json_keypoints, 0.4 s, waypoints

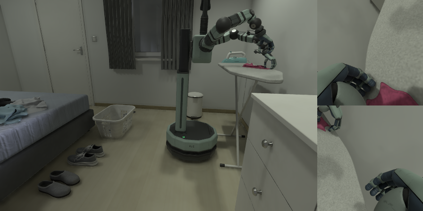R 446 -335 1029, 0 0 -100, 99 13 0, 44, tips 13 11 105, 18 68 105, 3 68 105, -11 68 102. L 603 -66 894, -2 3 -100, -57 82 4, 38, tips 12 -14 104, 17 -64 105, 3 -65 105, -10 -65 103. Base. Camera -79 -1705 1066, -15 94 -32, 99 15 0
{"right": {"points": [446.3, -335.7, 1148.9, 413.8, -339.5, 1029.0, 477.7, -330.8, 1028.8], "thumb": [12.6, 11.1, 104.6], "index": [17.9, 68.0, 105.5], "middle": [3.4, 68.2, 104.9], "ring": [-10.6, 68.1, 102.2]}, "left": {"points": [605.7, -70.2, 1014.3, 586.2, -42.7, 895.6, 619.4, -90.2, 893.3], "thumb": [12.5, -14.1, 104.2], "index": [17.2, -64.4, 105.4], "middle": [3.1, -65.0, 105.0], "ring": [-10.4, -64.9, 102.5]}, "base": [0.0, 0.0, 0.000]}

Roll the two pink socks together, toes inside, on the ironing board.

{"right": {"points": [446.8, -334.6, 1149.6, 413.8, -339.5, 1029.8, 478.4, -329.9, 1029.4], "thumb": [12.6, 11.2, 104.6], "index": [17.3, 68.5, 105.1], "middle": [3.4, 68.3, 104.9], "ring": [-10.5, 68.2, 102.1]}, "left": {"points": [605.4, -69.3, 1012.0, 586.2, -41.8, 893.2, 619.4, -89.6, 891.0], "thumb": [12.6, -14.3, 104.2], "index": [17.2, -64.5, 105.4], "middle": [3.1, -65.5, 104.8], "ring": [-10.4, -64.7, 102.5]}, "base": [0.0, -0.1, 0.000]}
